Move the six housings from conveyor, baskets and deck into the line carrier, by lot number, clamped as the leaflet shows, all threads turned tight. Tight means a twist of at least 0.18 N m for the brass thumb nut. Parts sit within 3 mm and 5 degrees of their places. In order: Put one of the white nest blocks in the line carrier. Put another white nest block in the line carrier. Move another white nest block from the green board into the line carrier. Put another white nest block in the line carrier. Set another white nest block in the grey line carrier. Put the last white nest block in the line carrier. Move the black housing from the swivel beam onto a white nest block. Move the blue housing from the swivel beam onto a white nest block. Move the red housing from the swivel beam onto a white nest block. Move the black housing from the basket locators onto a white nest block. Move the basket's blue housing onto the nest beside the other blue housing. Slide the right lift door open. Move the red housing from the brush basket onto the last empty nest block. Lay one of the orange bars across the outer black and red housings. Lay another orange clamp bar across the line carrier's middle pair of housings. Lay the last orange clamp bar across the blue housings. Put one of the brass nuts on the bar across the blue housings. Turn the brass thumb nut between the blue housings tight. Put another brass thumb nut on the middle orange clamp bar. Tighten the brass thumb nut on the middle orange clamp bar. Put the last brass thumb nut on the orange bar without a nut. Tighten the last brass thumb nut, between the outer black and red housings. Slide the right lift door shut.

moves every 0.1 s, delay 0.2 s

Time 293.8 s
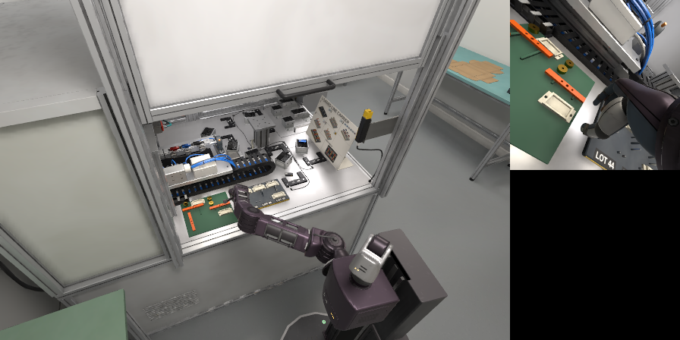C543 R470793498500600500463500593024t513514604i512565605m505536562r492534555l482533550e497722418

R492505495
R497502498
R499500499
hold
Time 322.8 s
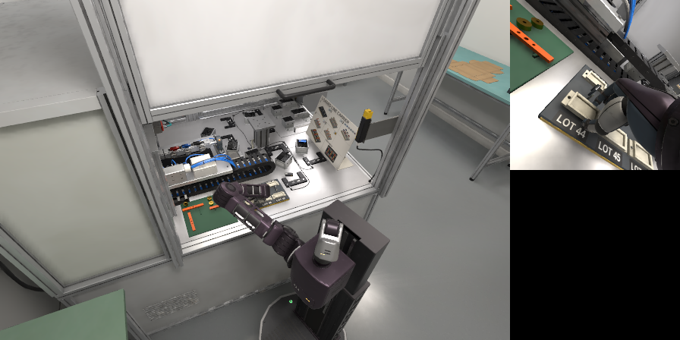C543 R499802509497600500465499594014t514521605i514558605m505537553r491536547l482535543e471722450

R500503499
hold
hold
hold
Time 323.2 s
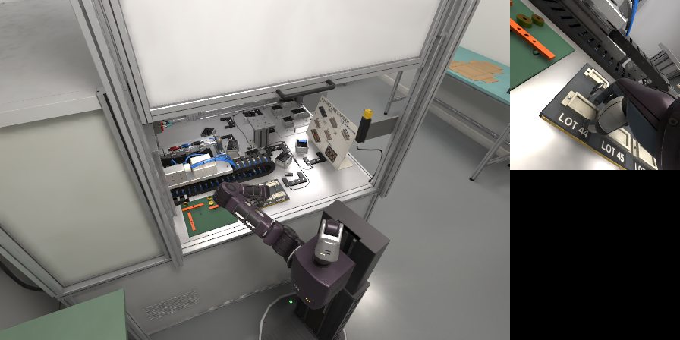C543 R499803509497600500465499594015t513520605i514558605m505537553r491536547l482535543e471723450

Rt501508498i501492498
Rt500501500i500499500
Rt500498500i500502500
Rt500496500i500504500
Rt500494500i500505500m500500502r500500501l500500501
Rt500494500m500500505l500499503
Ri499502500r500498505
Rt499495500m500500505r500499503l501498505
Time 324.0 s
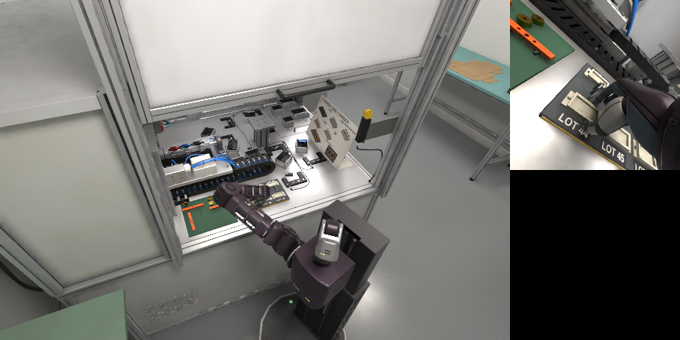C543 R499803509497600500465499594021t513517604i513563606m505537555r491536548l482535544e471723450

R501495499m500500504r500498504l500500503
R501485499m500499504r500498503
R499472497500499500500t500501500r500499503l500500501
R496461493501497501500t500502500e499478481
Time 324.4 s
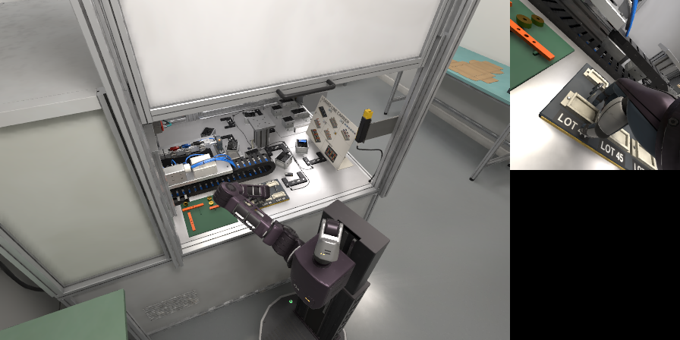C543 R499801509497600500465499594025t512512604i513564605m505537561r492533553l481534548e471722450

R490455486501494502500
R484456477501490502500t500502500r500501501l501500501
R478459470501486502500
R476461466502484503500
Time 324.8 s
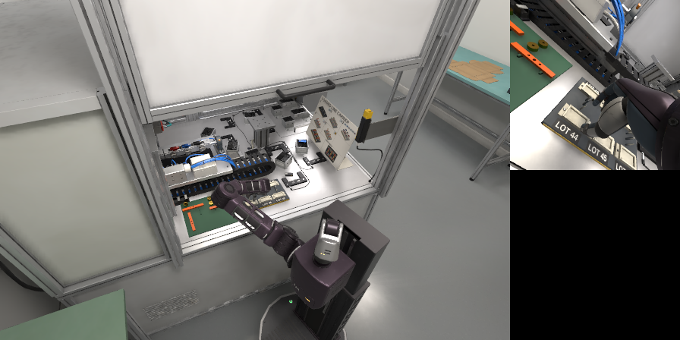C543 R495784504495600501458497591023t513514604i513564605m505536562r492533554l482533549e470712439

R473465466502483503500r500500501
R469471465502481503500e508476460
R464482466502481502500e512476462
R459496468502481500500e506487467
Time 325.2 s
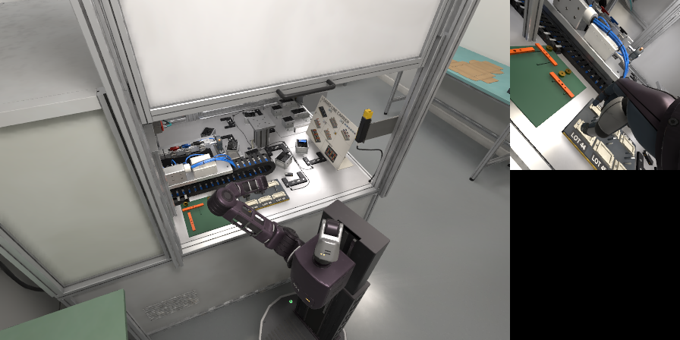C543 R484770491491600502438493578022t513515604i513564605m505536562r492534555l482533549e471703423

R455506469502482499500e497501469
R454511468502484498500e493508468
R457510464501488499500
R462507460499494498500
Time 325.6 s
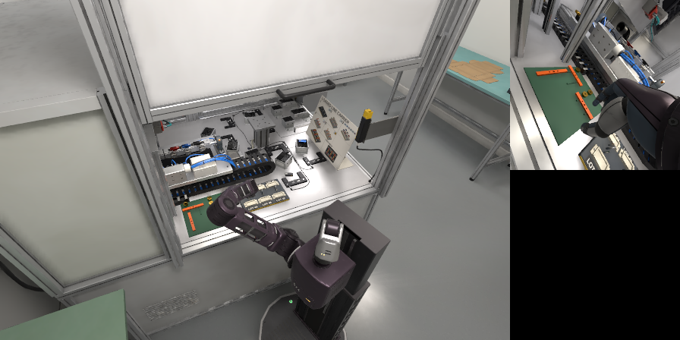C543 R466771478492600503421492560022t513515604i513564605m505536562r492534556l482533549e471701408

R464505456498497498500
R465504455499499498500
R467503456499500498500
R468503457498500497500e512509460
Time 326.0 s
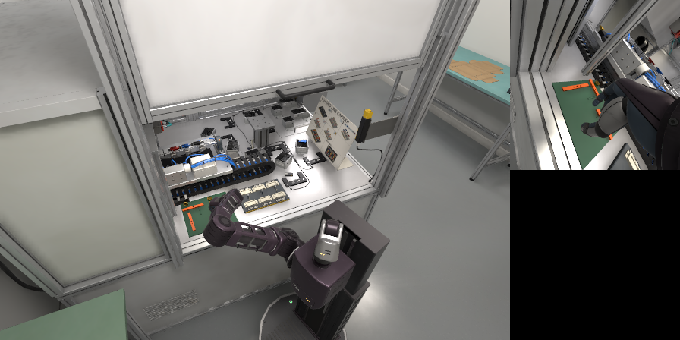C543 R451774462495600502417495555022t513515604i513564605m505536562r492534556l482533549e471706389

R472503462e512506469
R479502471499499498500
R486501480
hold
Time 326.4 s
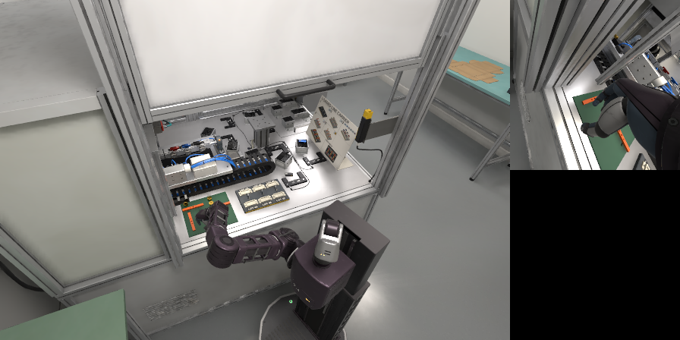C543 R439775446499600500417499555022t513515604i513564605m505536562r492534556l482533549e475709375

hold
R501499500
hold
hold
R501496499
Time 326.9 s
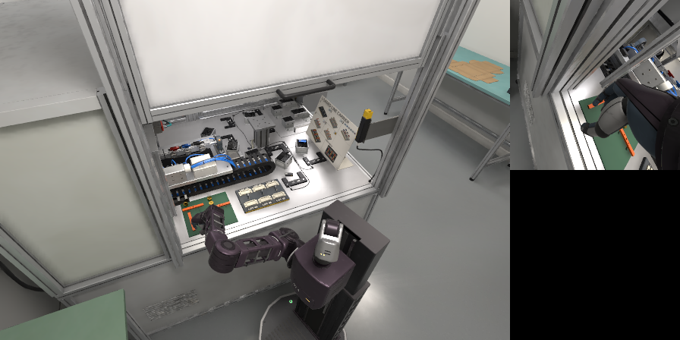C543 R437776444499600500416499555022t513515604i513564605m505536562r492534556l482533549e476710373

R501490499e500491501
R501483500e499483501
R501476500e499477501
R502472500e501474501
R501471499e502474500
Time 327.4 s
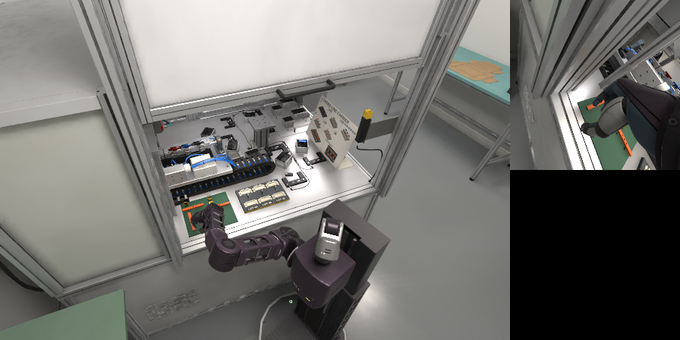C543 R437772444499600500416499555022t513515604i513564605m505536562r492534556l482533549e476706373

R501475499e500476501
R501476499e499477501
R501476500e499477501
R501476500e500477501
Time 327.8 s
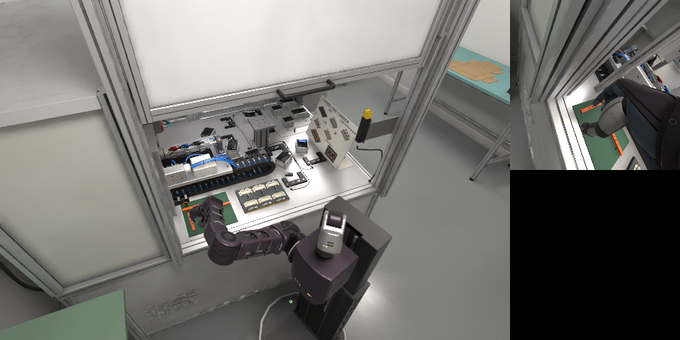C543 R437760444499600500416499555022t513515604i513564605m505536562r492534556l482533549e477694373

R501478500e499479501
R501478499e499479501
R501477499e499478500
R502477499e499477501
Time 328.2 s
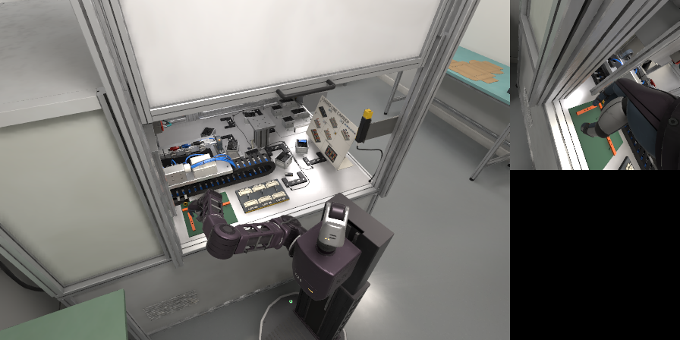C543 R437752444499600500416499555022t513515604i513564605m505536562r492534556l482533549e477687373

R502480500e498479501
R501487500e497485501
hold
R501498499
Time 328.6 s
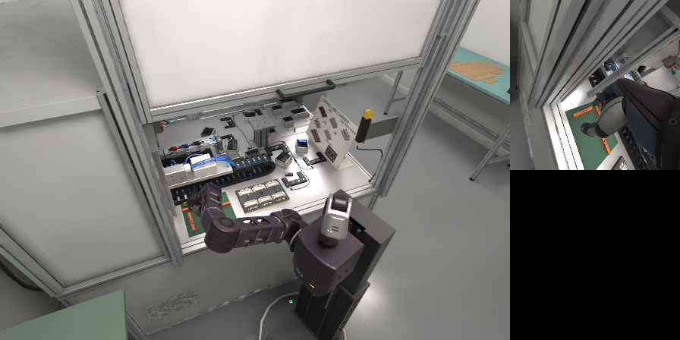C543 R437742444499600500416499555022t513515604i513564605m505536562r492534556l482533549e476677374

hold
hold
hold
hold
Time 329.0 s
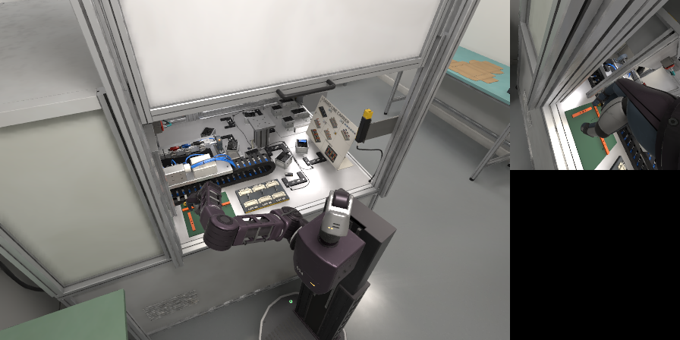C543 R437742444499600500416499555022t513515604i513564605m505536562r492534556l482533549e476676373

B502499496
B506497486
B512493472
B517490459
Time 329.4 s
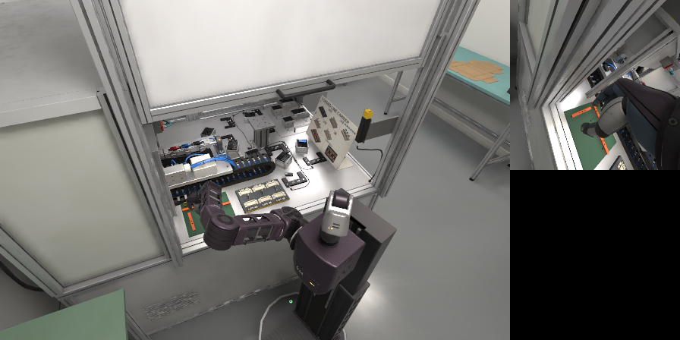C543 R438741446499600500417499556022t513515604i513564605m505536562r492534556l482533549e475676375

B522487448
B526484439
B529482431
B530481428
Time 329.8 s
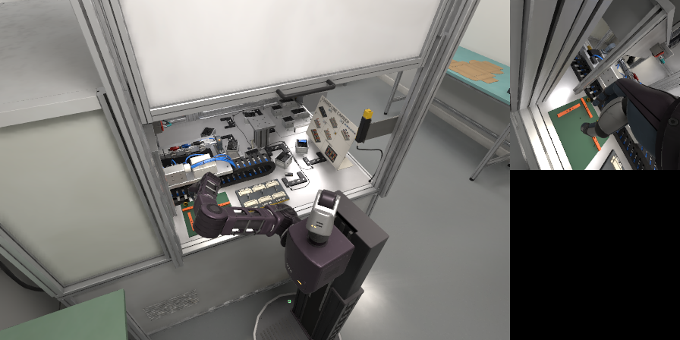C543 R437742462499600500425499566022t513515604i513564605m505536562r492534556l482533549e467676384

B530481427
B529481429
B528482432
B526485440
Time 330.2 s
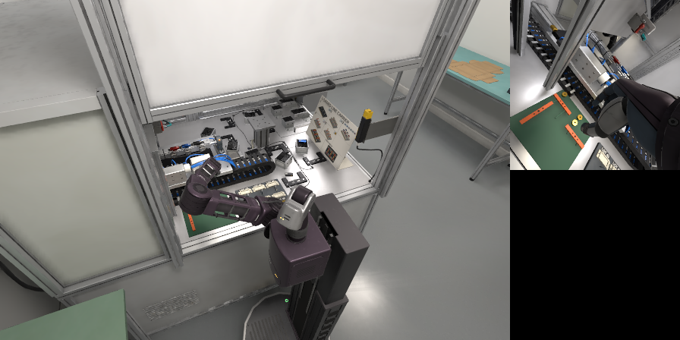C543 R440742489499600500441499581022t513515604i513564605m505536562r492534556l482533549e453676406

B521488451
B516490461
B511493474
B505497488
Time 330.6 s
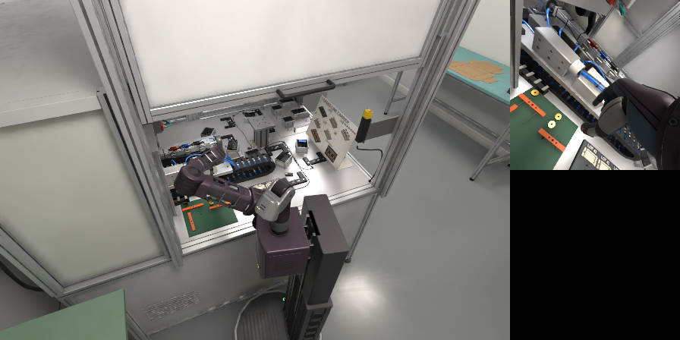C543 R446742509499600500456499590022t513515604i513564605m505536562r492534556l482533549e445676426

B507500490
B518502477
B532502459
B540502447
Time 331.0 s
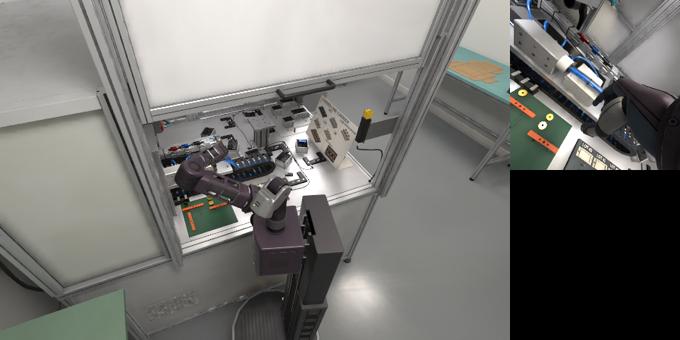C543 R450741514498600500461499592022t513515604i513564605m505536562r492534556l482533549e443676432

B543501444
B539501449
B530501462
B515501480
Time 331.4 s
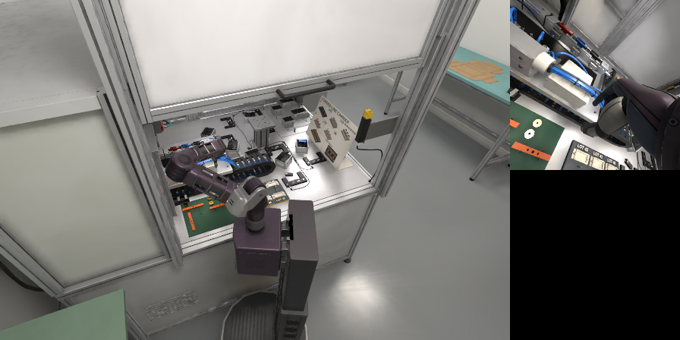C543 R451742523499600501476499597022t513515604i513564605m505536562r492534556l482533549e433676443

hold
hold
hold
hold
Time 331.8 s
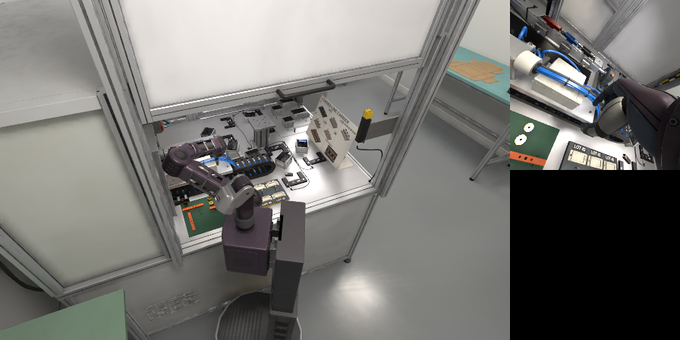C543 R453741526499600501481499598022t513515604i513564605m505536562r492534556l482533549e430676449

hold
hold
hold
hold
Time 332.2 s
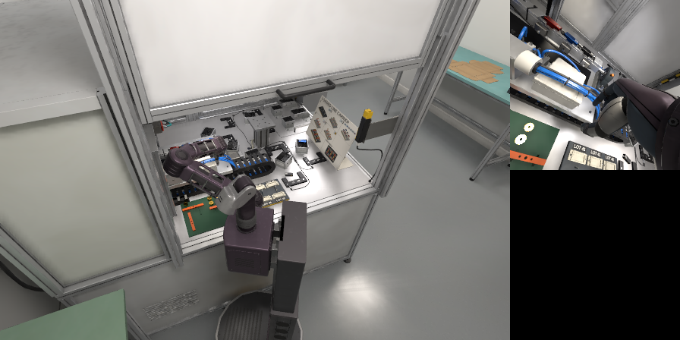C543 R453742527499600501481499598022t513515604i513564605m505536562r492534556l482533549e429676449

hold
hold
R495499506500499500500t500501500i500498500
R489499515500498500500t500506499i500494499r500500499
R482499524500497500500t500503500i500497500r500501500
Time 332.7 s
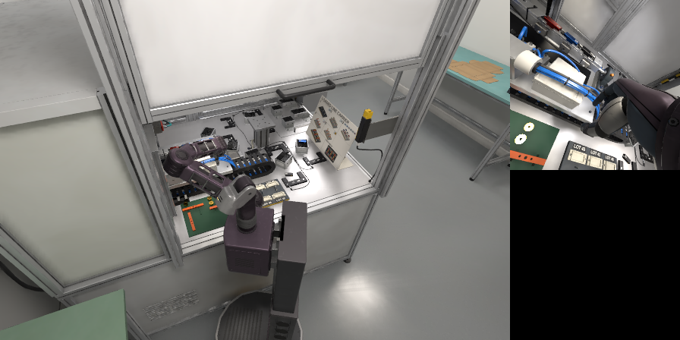C543 R453742527499600501481499598022t513515604i513564605m505536562r492534556l482533549e429676450

R477498531500497500500t500505499i500495499r500500499
R473497535500496500500t500499500i500501500r500500501
R472497537500496501500
R471498538500495501500
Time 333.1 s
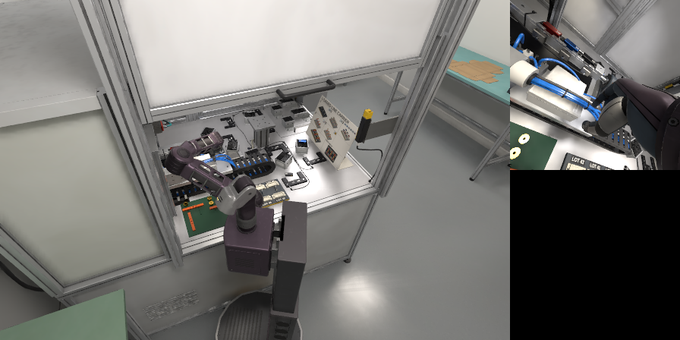C543 R445741538499600500477500597016t513519604i513559605m505536562r492534555l482533549e430679457

R471497539501495501500
R470497540501495501500
R471497539501496501500
R473498536500496501500r500500499
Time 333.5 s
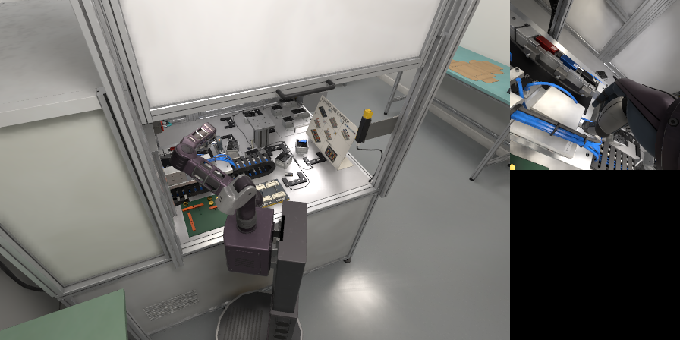C543 R433740554499600499470500595018t513518604i513561605m505536562r492534556l482533549e432686469

R476498532500496501500
R482497524501497501500
R487497517501498501500
R493498509
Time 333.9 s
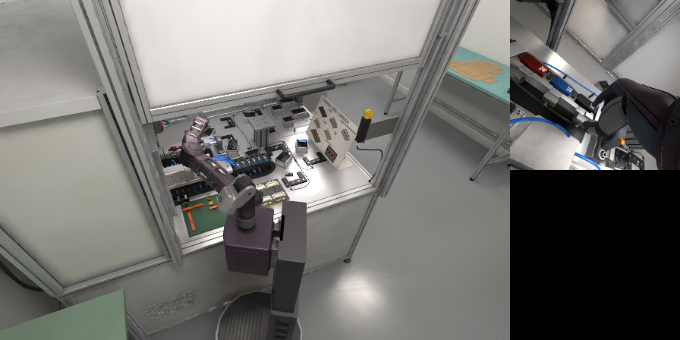C543 R423740567499600498466501594018t513517604i513561605m505536562r492534555l482533549e436692480

R496499504501499501500
R499499501
hold
hold
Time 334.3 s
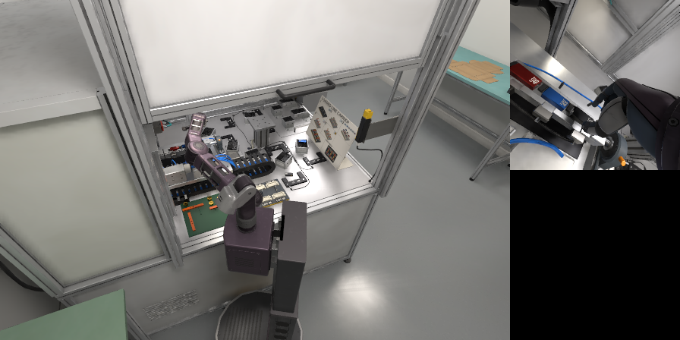C543 R419740572498600499463500593018t513517604i513561605m505536562r492534555l482533549e439696485

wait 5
R502499498
hold
hold
hold
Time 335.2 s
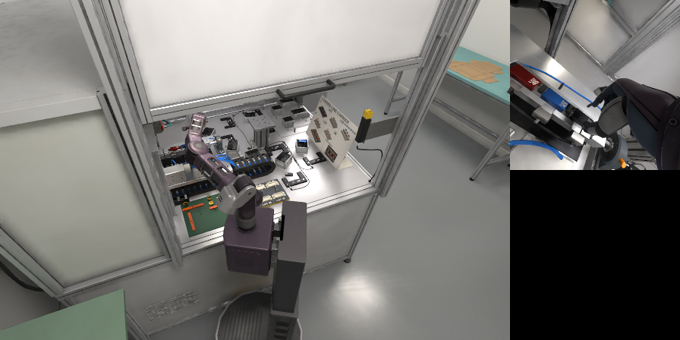C543 R419740572498600499463500593018t513517604i513561605m505536562r492534555l482533549e439695485

R502507500e502502503
R503515501500501499500e502505504
R503518500e500508503
R502515499
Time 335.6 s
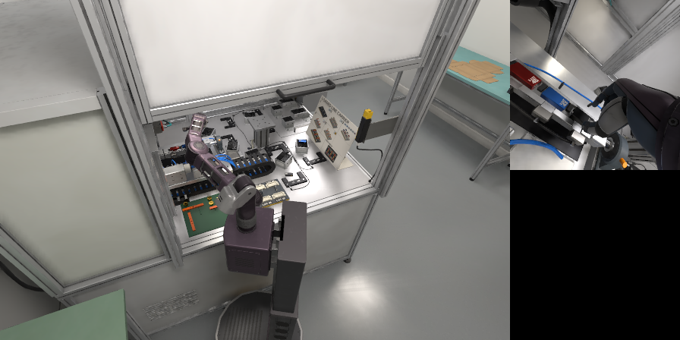C543 R420743573499600499464500593018t513517604i513561605m505536562r492534555l482533549e439696486

R501511499
R500507499
hold
R501501498
